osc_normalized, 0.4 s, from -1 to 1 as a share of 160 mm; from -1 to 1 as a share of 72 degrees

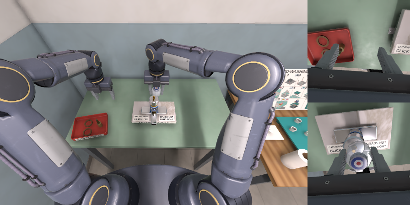R 487 -13 216, 0 0 -100, -2 -100 0, 47. L 480 256 182, 0 0 -100, -1 -100 0, 76. Base. Head 0 52. Camera 48 1 690, 61 0 -79, 0 -100 0

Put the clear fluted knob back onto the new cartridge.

[-0.021, 0.061, -0.032, 0.000, 0.000, 0.000, 0.32, 0.000, 0.000, 0.000, 0.000, 0.000, 0.000, -0.39, 0.000, 0.000, 0.000, 0.000, 0.000]
